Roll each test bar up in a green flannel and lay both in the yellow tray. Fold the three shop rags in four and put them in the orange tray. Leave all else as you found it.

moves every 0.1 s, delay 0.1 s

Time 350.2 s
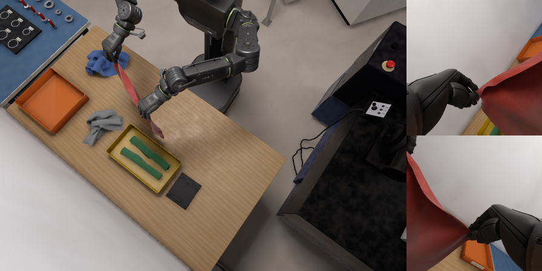C573 R410734401477594475436466431000t512536605i518541605m504542606r490538602l477540591e415691502 L446734343471594482580534549000t513455600i519449607m504466600r489461602l477460592e546713392

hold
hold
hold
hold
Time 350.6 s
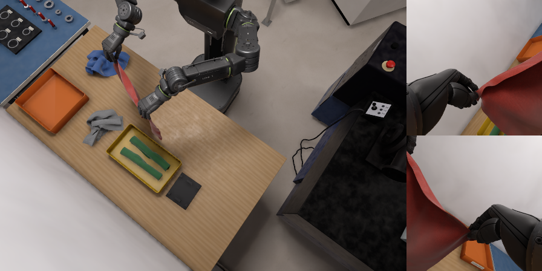C573 R410734401477594475436466431000t512536605i518541605m504542606r490538602l477540591e415691502 L446734343471594482580534549000t513455600i519449607m504466600r489461602l477460592e546713392

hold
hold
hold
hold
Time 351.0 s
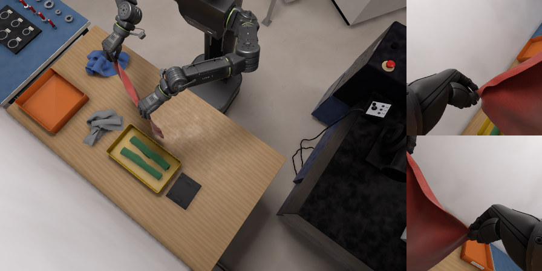C573 R410734401477594475436466431000t512536605i518541605m504542606r490538602l477540591e415691502 L446734343471594482580534549000t513455600i519449607m504466600r489461602l477460592e546713392

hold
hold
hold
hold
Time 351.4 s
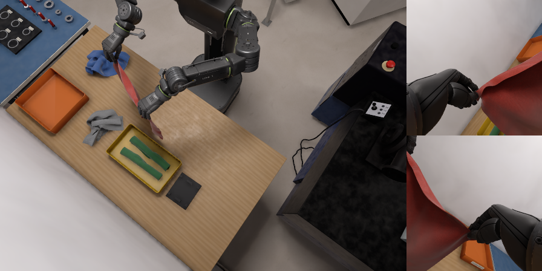C573 R410734401477594475436466431000t512536605i518541605m504542606r490538602l477540591e415691502 L446734343471594482580534549000t513455600i519449607m504466600r489461602l477460592e546713392

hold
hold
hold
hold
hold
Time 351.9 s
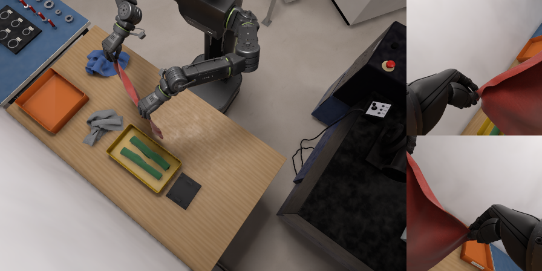C573 R410734401477594475436466431000t512536605i518541605m504542606r490538602l477540591e415691502 L446734343471594482580534549000t513455600i519449607m504466600r489461602l477460592e546713392

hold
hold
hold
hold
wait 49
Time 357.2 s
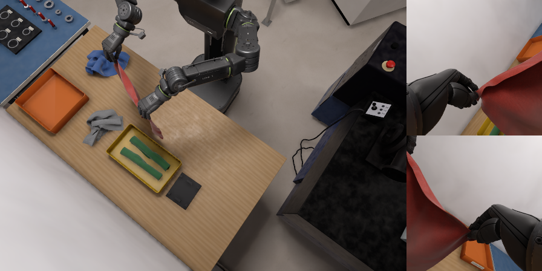C573 R410734401477594475436466431000t512536605i518541605m504542606r490538602l477540591e415691502 L446734343471594482580534549000t513455600i519449607m504466600r489461602l477460592e546713392

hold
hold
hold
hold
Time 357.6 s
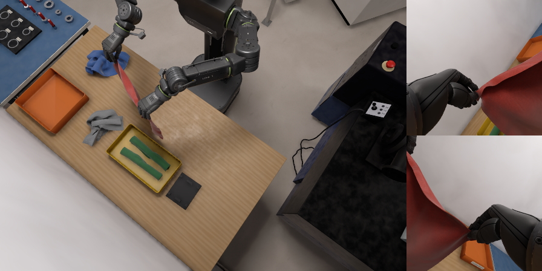C573 R410734401477594475436466431000t512536605i518541605m504542606r490538602l477540591e415691502 L446734343471594482580534549000t513455600i519449607m504466600r489461602l477460592e546713392

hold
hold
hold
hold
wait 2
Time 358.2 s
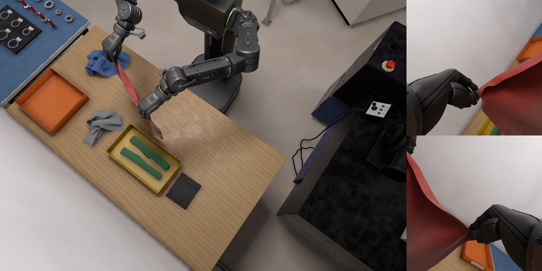C573 R410734401477594475436466431000t512536605i518541605m504542606r490538602l477540591e415691502 L446734343471594482580534549000t513455600i519449607m504466600r489461602l477460592e546713392

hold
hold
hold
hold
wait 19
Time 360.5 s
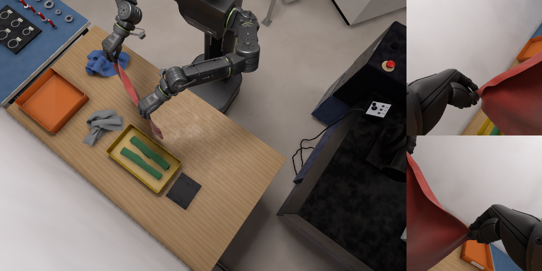C573 R410734401477594475436466431000t512536605i518541605m504542606r490538602l477540591e415691502 L446734343471594482580534549000t513455600i519449607m504466600r489461602l477460592e546713392

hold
R499502502501500500500 L503509502501500499500
R496505503502500499500e492508498 L506519502e505503498
R495507504502500498500e488511498 L509527502502500498500
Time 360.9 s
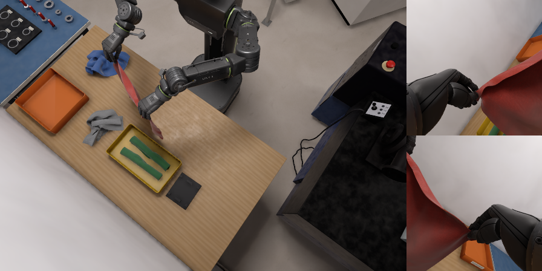C573 R410735402477594476436467431000t512536605i518541605m504542606r490538602l477540591e414692502 L447736343472594482580533550000t513455600i519449607m504466600r489461602l477460592e547714392

R495507505502500498500e487512499 L510527502502500498500
R502509507502500498500 L512523506502500497500
R510509510503500497500 L515517509502499496500
R516510512503500497500 L517512512502500496500
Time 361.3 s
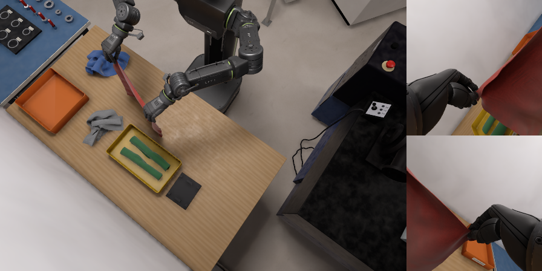C573 R409738403479595478435470430000t512536605i518541605m504542606r490538602l477540591e411695503 L450744344474595484581530550000t513455600i519449607m504466600r489461602l477460592e550714391

R519510514503500497500 L519510514502500496500
R520512515503500497500 L520511515502500496500
R521513516503500497500 L522513516503500496500
R523514516503500497500 L523515517503500496500
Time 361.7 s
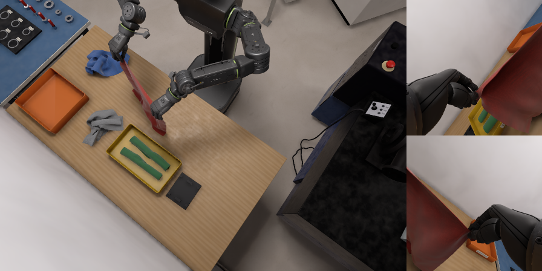C573 R417742409483597482434475429000t512536605i518541605m504542606r490538602l477540591e411694504 L458749350479597487582525551000t513455600i519449607m504466600r489461602l477460592e557714392

R524515517504500497500 L524515517503500496500
R526517518504500497500 L526517518503500496500e521500503
R527519520504500496500 L527519520503500495500
R529520520504500496500e506496498 L528520521503500495500
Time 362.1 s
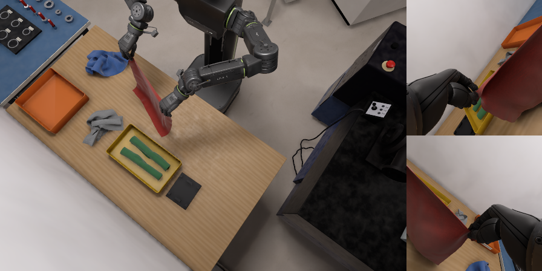C573 R426748415487598485433480428000t512536605i518541605m504542606r490538602l477540591e412694504 L467755356484598490583519552000t513455600i519449607m504466600r489461602l477460592e566714393

R529521521505500496500e506495496 L529521521503500495500
R529523521505500496500e506496494 L529522521503500495500
R529525521505500496500e505498492 L529525521504500494500
R529527521505500495500e505499490 L529527521504500494500e523517500
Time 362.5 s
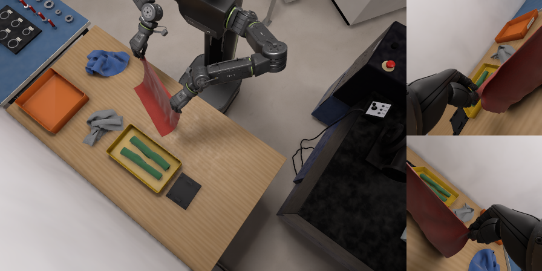C573 R436756422491599491432487428000t512536604i519541605m504542606r490538602l477540591e414692503 L477764363489599493584513553000t513455600i519449607m504466600r489461602l477460592e575716394

R528528520505500495500e507498488 L528528520504500495500e523521499
R526528518504500495500e510495487 L526528518503500495500
R523528517504500496500 L523528517503500495500
R521528516505500496500 L521528516503500494500
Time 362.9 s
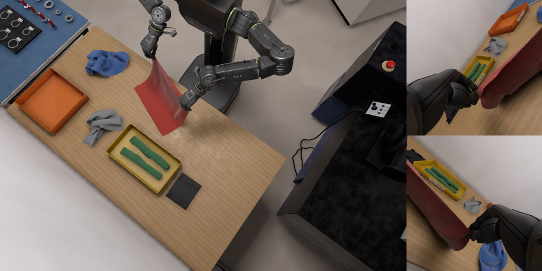C573 R445766428496600495432494427000t512536604i519541605m504542606r490538602l477540591e417691499 L486774369495600497585506553000t513455600i519449607m504466600r489461602l477460592e582723394

R519526515505500496500 L519526515503500495500e511519499
R513518510 L513518510502500496500
L507509506
R502502503
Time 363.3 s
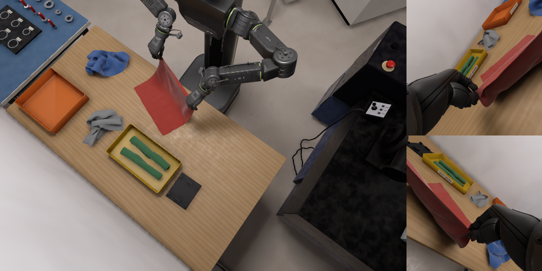C573 R450773431500600500432499427000t512536604i519541605m504542606r490538602l477540591e419691494 L492781373500600499585501553000t513455600i519449607m504466600r489461602l477460592e586728394

hold
hold
hold
hold
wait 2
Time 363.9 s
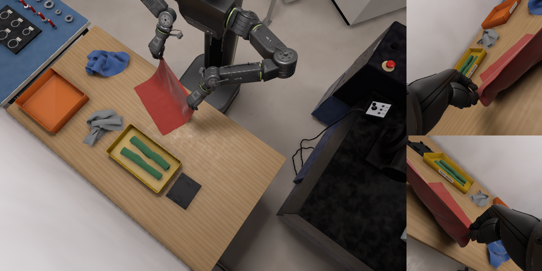C573 R450774432500600500432500427000t512536604i519541605m504542606r490538602l477540591e419691494 L492781373500600500585500553000t513454600i519449607m504466600r489461602l477460592e586728394

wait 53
R497506500500503500500 L495506499
R493512499500505500500 L490512496
R491517497500507500500 L486516494
R489517496500507500500 L484516493
R485515494 L482513492
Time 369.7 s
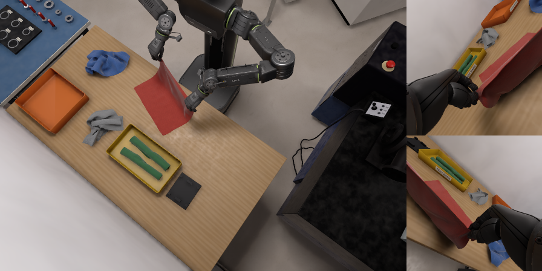C573 R448778431500600500428500431000t512536604i519541605m504542606r490538602l477540591e418693490 L488785371500600500585500553000t513454600i519449607m504466600r489461602l477460592e581728392

R480511491e493508496 L480510491
R476509488 L478507490
R474509487 L477507489500500500500
R474511486500500499500 L477508489501500499500
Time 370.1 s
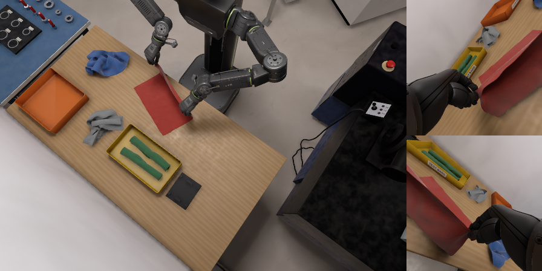C573 R441782427500600500426500433000t512536604i519541605m504542606r490538602l477540591e415697489 L481789367500600500585500553000t513454600i519449607m504466600r489461602l477460592e573728389

R474513487501500498500e481520498 L478509489501500498500
R475514487502500497500e477526499 L479510489501500497500
R475516487502500497500i496477487e475531499 L479512490501500497500
R475519488502501497500e477533498 L479514490501500497500
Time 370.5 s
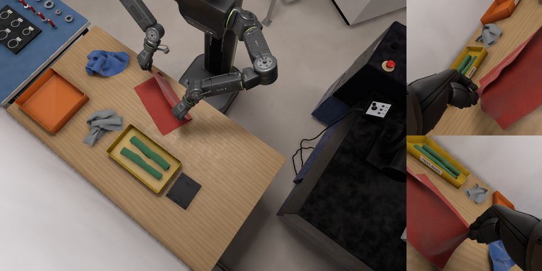C573 R433787422503600502426503433000t512536604i519541605m504542606r490538602l477540591e408705489 L474792363503600502585496553000t513454600i519449607m504466600r489461602l477460592e563729387

R476521489502500498500e481530496 L480517490501500498500
R478523489502500498500e483530495 L481518490501500498500
R479524489e484531495 L482519491501500498500
R480527490501500499500e486533494 L483521492
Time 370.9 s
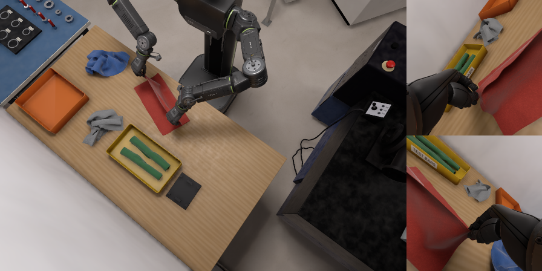C573 R424794417506600505426508433000t512536604i518541605m504542606r490538602l477540591e402715488 L466799359507600504585492553000t513454600i519449607m504466600r489461602l477460592e553732385

R481530491e486536495 L485522493
R483532492e489533494 L486523493
R484531493e491532494 L487523493
R490522495e494522496 L491516496
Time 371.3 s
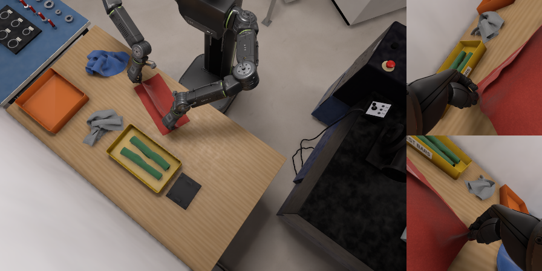C573 R418805414507600507426509433000t512536604i518541605m504542606r490538602l477540591e397726486 L461806356508600505585491552000t513454600i519449607m504466600r489461602l477460592e546737384

R495511498
hold
hold
hold
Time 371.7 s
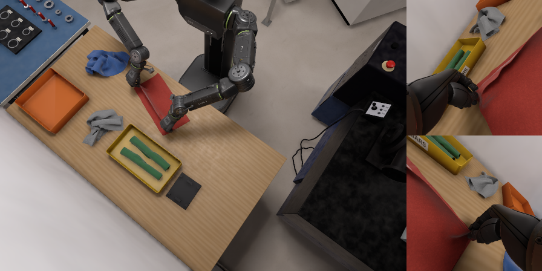C573 R416809413507600506426509433000t512536604i518541605m504542606r490538602l477540591e397729486 L459810355507600504585491553000t513454600i519449607m504466600r489461602l477460592e544738384

hold
hold
hold
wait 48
R494509501501501498500 L495507497504500494500
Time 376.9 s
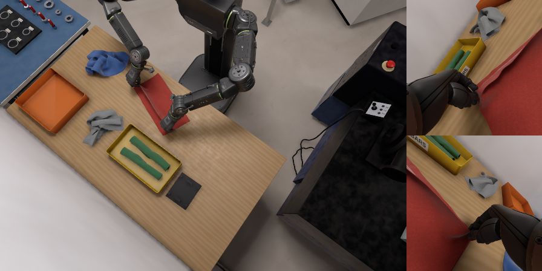C573 R416809413506600506426509433000t512536604i518541605m504542606r490538602l477540591e397729486 L459810355507600504585492553000t513454600i519449607m504466600r489461602l477460592e544738384

R488517500503501496500e495518501 L489514494507500489500
R486521499503500496500e494524501 L487517494506500490500
R488519498e496519500 L489515496
R494511499e498512499 L495509499
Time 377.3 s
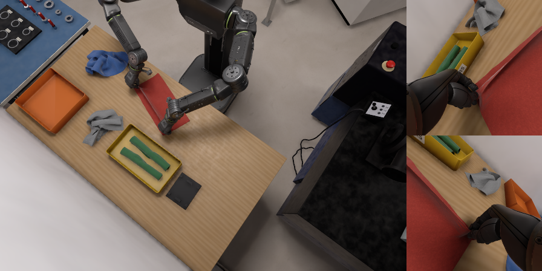C573 R412815412510599509426514434000t512537604i518541605m504542606r490538602l477540591e395735486 L456814353517598511583480552000t513454600i519449607m504466600r489461602l477460592e535743385

hold
R501500501
hold
hold
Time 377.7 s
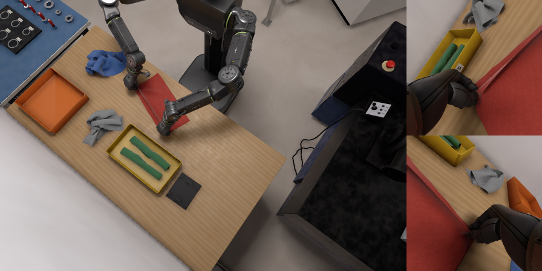C573 R411817412510599509426514434000t512537604i518541605m504542606r490538602l477540591e395737486 L455816353518598511583479552000t513454600i519449607m504466600r489461602l477460592e534744386

L500499500
hold
Rt505533479i497480489m500490494r500502500l499501501 Lt504480486i497525489m500498501r500499500l499498500
Rt503516491i499494496m499500497r499510501l498509502 Lt502497497i498512495m500491504r500492501l498494501
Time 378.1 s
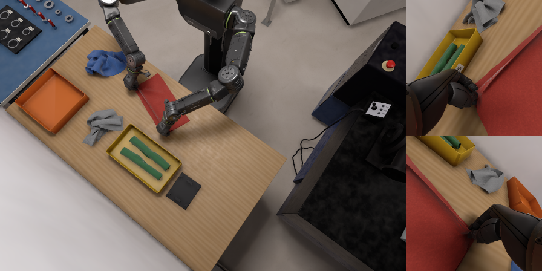C573 R411817412511599509426514434000t512536604i518541605m504542606r490538602l477540591e395737486 L455816353518598511583479552000t513454600i519449607m504466600r489461602l477460592e534744386

Rt501492500i501512501m500513501r499517501l499517501 Lt500518503i498497498m499480505r500485501l498484501
Rt500483500i500516500m501512499r499518500l500519500 Lt500525504i499493498m500481505r500484501l500484500
Rt501480501i499517500m501514500r501512500l501511499 Lt500529505i498492498m499482506r501490500
Rt500487500i498510499m500507499r501506499l501505499 Lt499522502i499493499m499485503r500493499l501494499
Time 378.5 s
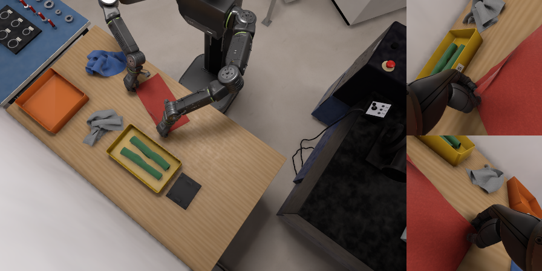C573 R411817412511599509426514434019t513524604i518556606m503555605r489557603l476559592e395737486 L455816353518598511583479552017t513475604i518443605m504449604r489445603l476443592e534744386

Rt500496500i499503500m500504500l501502499 Lt500507501m499488502r500496499l501496500
Lt500499500m500490501
Rl500501500 Lt500496500
Lt500497500i500502501m500502500
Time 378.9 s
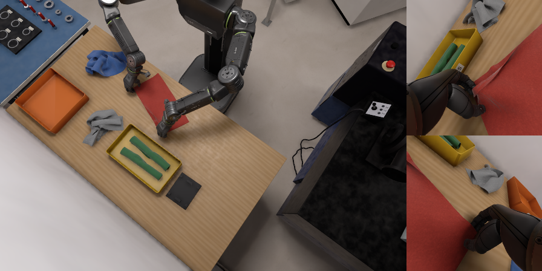C573 R411817412510599509426514434027t513519604i517559605m503559605r490559602l477561592e395737486 L455816353518598511583479552031t513482604i517439605m503437605r489441602l477440592e534744386

Lm500504500
R501498501 Lm500504500
L501498501
hold
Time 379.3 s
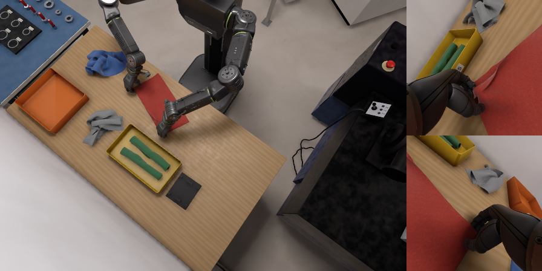C573 R411817412510599509426514434027t513520604i517559605m503559605r490559602l477561592e395736486 L455816353518598511583479552027t513480604i517441606m503441605r489441602l477439592e534744386

hold
hold
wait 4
R499497500 L500498501497500505500
R498495500 L500498501494500509500
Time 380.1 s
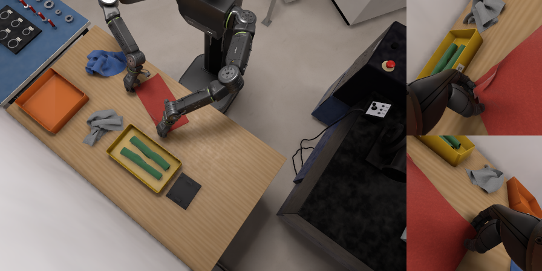C573 R411816412511599509426514434027t513520604i517559605m503559605r490559602l477561592e395736486 L455816353517598510583480552027t513480604i517441606m503441605r489441602l477439592e534743385

R497494500 L500497502492500513500
R497494500 L500498503492500514500e516493498
R497495500 L499498503492500514500
R497494500 L499498502492500514500
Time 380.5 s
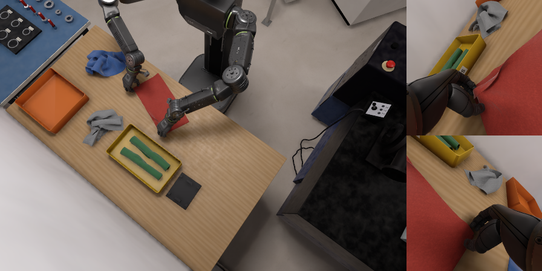C573 R410815412510599509426514434027t513520604i517559605m503559605r490559602l477561592e394736487 L454815353503600501585497553027t513480604i517441606m503441605r489441602l477439592e540741385

R498492501497498503500 L497499501492500515500
R500489502495495506500 L495500500491501515500
R502487503493494508500 L493500500491501516500
R503487504493492508500 L492500498491500515500
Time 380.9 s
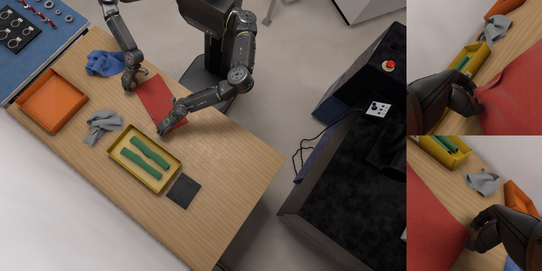C573 R409813412507600506428510432027t513520604i517559605m503559605r490559602l477561592e394735489 L452815352488599492584515552027t513480604i517441606m503441605r489441602l477439592e544743384

R506487506494488505500 L490500495493500511500
R509488509497483502500 L489500492
R511489510499480500500 L488500491
R511489510500479500500 L487499491
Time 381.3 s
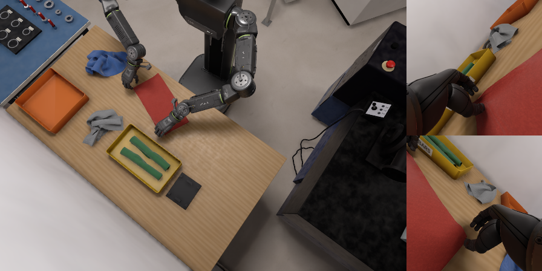C573 R411808414500600500440500420027t513520604i517559605m503559605r490559602l477561592e392733495 L448815350474595484581530550027t513480604i517441606m503441605r489441602l477439592e546752383

R511491510500481500500 L491494492
R510492509500483500500e495505516 L496487493
R510494508500485500500 L499482493
R509495508500485500500 L502480493500500500500e494479501
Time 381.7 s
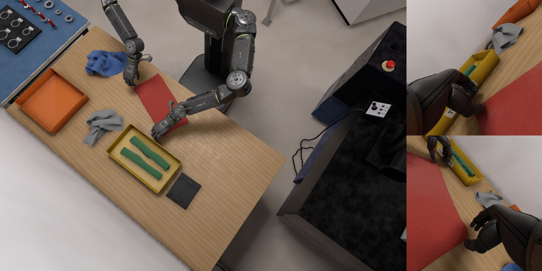C573 R414805417500600500459500409027t513520604i517559605m503559605r490559602l477561592e390733501 L445812347474595484581531550027t513480604i517441606m503441605r489441602l477439592e543749384

R510495508500484499500 L511479489502499497500e496470502
R511495508500481499500 L522476484505497493500e504467503
R512496508500479500500 L530473481506496491500e511473502
R513496508499479500500e498503511 L533473481507496489500e513482501
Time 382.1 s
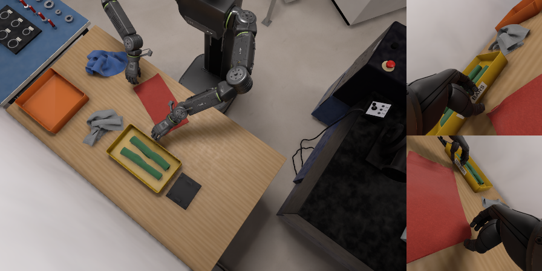C573 R418803419500600500479500402027t513520604i517559605m503559605r490559602l477561592e390732506 L450805342479597486581525553027t513480604i517441606m503441605r489441602l477439592e544739384

R513496508499479500500e497508511 L534474482508497489500
R513497508500479499500e497507510 L533474483508497489500
R513497508500478500500e499502506 L533474482508497489500
R512497508500480500500e500498504 L531475483507497490500
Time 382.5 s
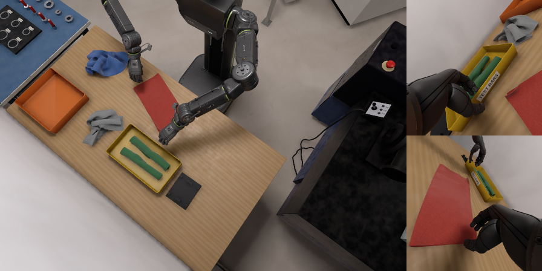C573 R422802422500600500504500400027t513520604i517559605m503559605r490559602l477561592e389734510 L461796336492599494581510558027t513480604i517441606m503441605r489441602l477439592e549735384

R509497506500486500500 L522482489505498493500
L512490495
hold
R500500501
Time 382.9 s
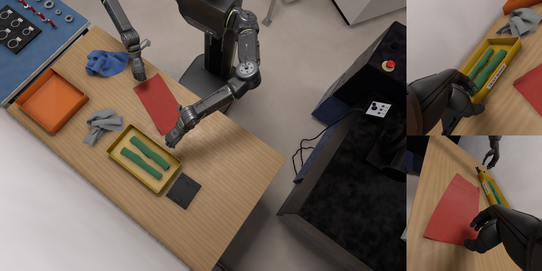C573 R425802423500600500520500402027t513520604i517559605m503559605r490559602l477561592e389733510 L469791332499600500580501560027t513480604i517441606m503441605r489441602l477439592e550734385

hold
hold
R502505499498494501500 L514496502500497500500
R503510497497489503500 L528493503500493500500
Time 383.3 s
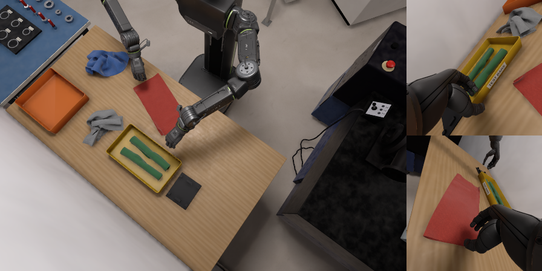C573 R424802423500600500520500402027t513520604i517559605m503559605r490559602l477561592e389733511 L469791332500600500580500560027t513480604i517441606m503441605r489441602l477439592e550734385

R504514496495485504500 L539491504500491500500
R505515496495484504500 L542490504500490500500
R505515496495483504500e501504489 L542490504500491500500
R504516495495484504500e503494485 L542490504501491499500
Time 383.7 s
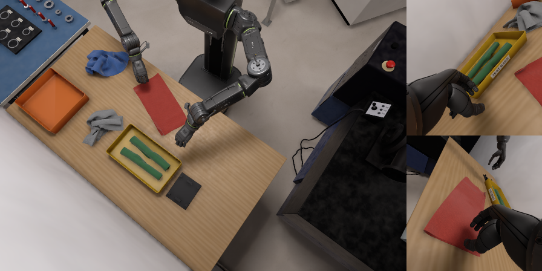C573 R426807422496600494538496407027t513520604i517559605m503559605r490559602l477561592e389735509 L481788333499600499573501568027t513480604i517441606m503441605r489441602l477439592e561731386

R502516497496489503500e504494485 L543491504501491499500e537502508
R501517499e502499488 L545491505501492499500
R500517501 L546492505500492500500
R501517501 L545492505500493500500
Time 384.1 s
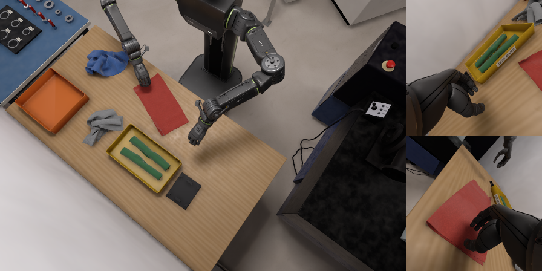C573 R426813420494599490549494413027t513520604i517559605m503559605r490559602l477561592e389735504 L498785334500600500565500576027t513480604i517441606m503441605r489441602l477439592e578730390

R501514501 L540495504
R500510501 L533497503
R500508501 L529499502
R500506501 L525499501
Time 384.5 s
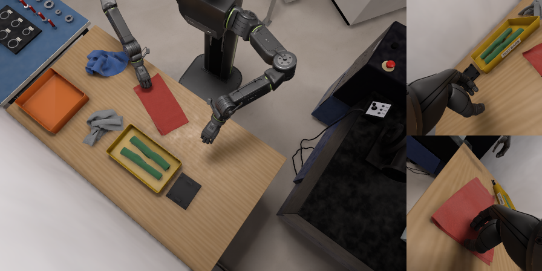C573 R426818420494599490549494413027t513520604i517559605m503559605r490559602l477561592e389738503 L511784335499600500562501578027t513480604i517441606m503441605r489441602l477439592e589733394

L517499501
R500504501
L502500501
Rt501501501
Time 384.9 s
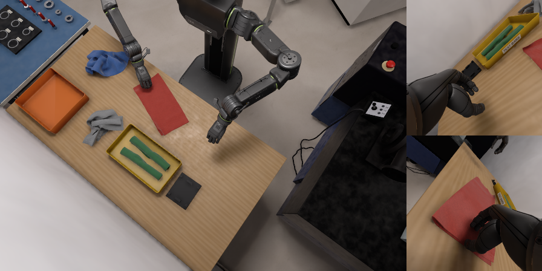C573 R426818420494599490549494413027t512520604i517559605m503559605r490559602l477561592e389738503 L515783335500600500562500578027t513480604i517441606m503441605r489441602l477439592e592734396

hold
Rt501501501
hold
Rt502501500
L499499499
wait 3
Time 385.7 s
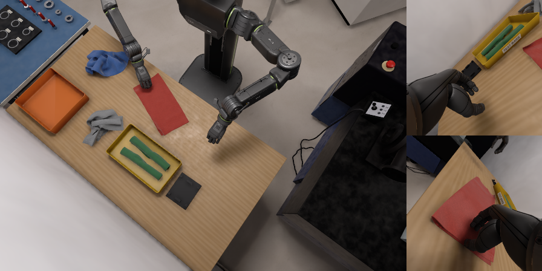C573 R426818420494599490549494413026t512520604i517559605m503559605r490559602l477561592e389738502 L515783335500600500562500578027t513480604i517441606m503441605r489441602l477439592e591734396

hold
Rt501505500i500494500m500495500r500495500l500495500 L499500501
R500504500
R501504499i500494500m500495500l500495500
Rt501504500i500494500m500495500r500495500l500495500
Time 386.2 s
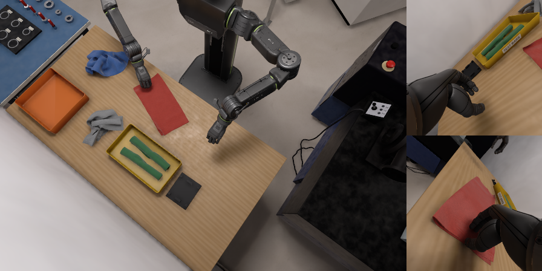C573 R426818420494599490549494413018t512523604i517553606m503554605r490554602l477556592e389738502 L515784335500600500562500578027t513480604i517441606m503441605r489441602l477439592e591734396

R501504499t501504500i500494500m500495500l500495500
R501504499i500494500m500495500r500495500l500495500
R501504498t501504500i500493499m500495500r500495500l500495500
R501504498t501504500i500493499m500495500r500495500l500495500
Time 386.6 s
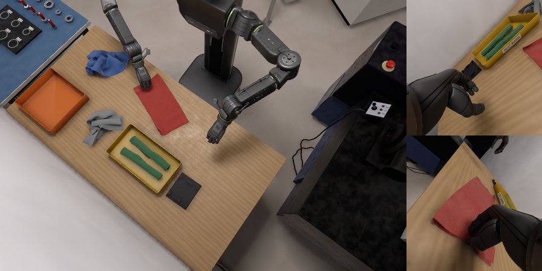C573 R427818419494599490549494413010t511525604i517547606m503548605r490549602l477550592e389738501 L515784335500600500562500578027t513480604i517441606m503441605r489441602l477439592e591734396

R501504498t502500500i500493499m500495500r500495500l500495500
R501504499i500494499m500495500r500495500l500495500
Rt502500500i500494498m500495500r500495500l500495500
Rm500495500r500495500l500494500
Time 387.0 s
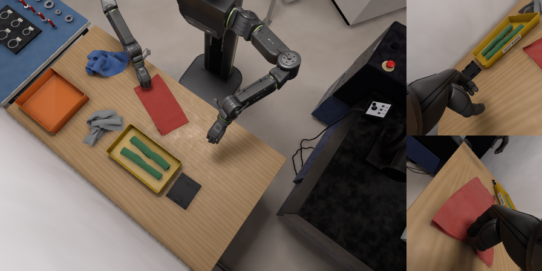C573 R427818419494599490549494413004t511525604i518540605m503542605r490543602l477544592e390738501 L515784335500600500562500578027t513480604i517441606m503441605r489441602l477439592e591734396

Rt502508499i500497499m500499499r500496500
Rt504523492i499491496m501496497r500497500
Rt506535483i498484491m501493495
Rt507533481i498482490m501491495
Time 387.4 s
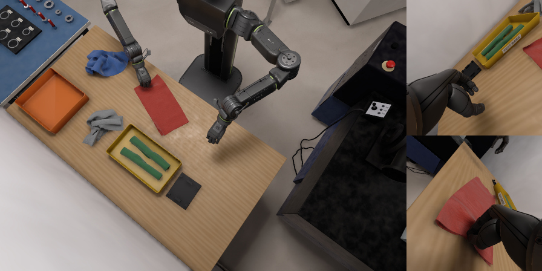C573 R427818418494599490549494413000t509535602i516536603m504539604r489538602l477540592e390739501 L515784335500600500562500578027t513480604i517441606m503441605r489441602l477439592e591734396

Rt508529483
Rm501490495
R500501501t508527483i498485490m501489495
L500499501
R500496500
